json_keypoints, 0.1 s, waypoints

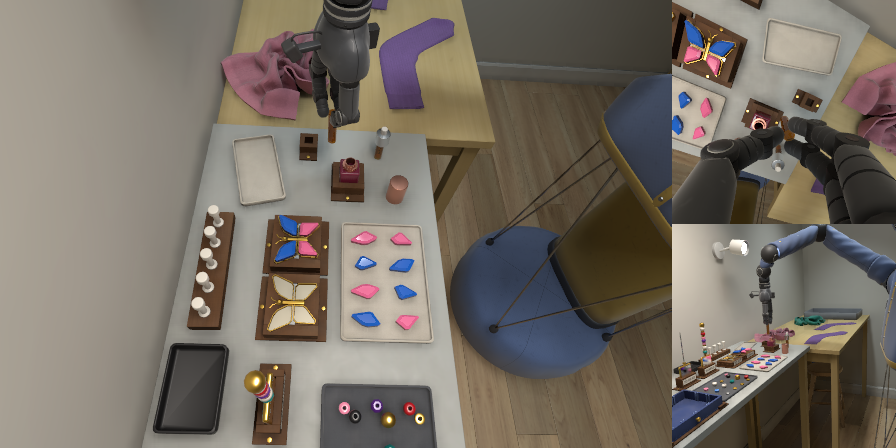R 760 -145 157, 2 -6 -100, 16 -99 6, 1, tips 0 -11 177, 15 14 178, -15 11 178. Camera 873 327 637, -14 -47 -87, -98 18 6
{"arm": {"points": [758.0, -138.6, 276.7, 758.1, -134.9, 156.3, 761.5, -156.0, 157.5], "thumb": [0.0, -11.4, 176.6], "index": [15.2, 13.9, 177.9], "middle": [-15.2, 11.2, 178.2]}}

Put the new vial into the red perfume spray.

{"arm": {"points": [733.4, -96.1, 271.8, 733.1, -92.7, 151.4, 736.4, -112.6, 152.6], "thumb": [0.0, -8.4, 175.3], "index": [15.2, 11.9, 177.2], "middle": [-15.2, 8.1, 177.0]}}
